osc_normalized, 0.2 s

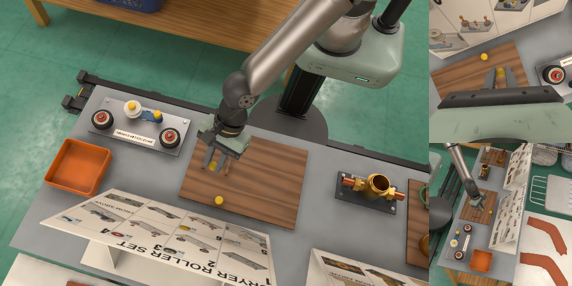R 593 -237 93, 41 -11 -90, -26 -97 0, 20. Camera 887 -168 843, -42 -10 -90, -30 95 3

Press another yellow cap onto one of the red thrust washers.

[-0.124, -0.282, 0.001, -0.001, 0.002, -0.135, 0.84]
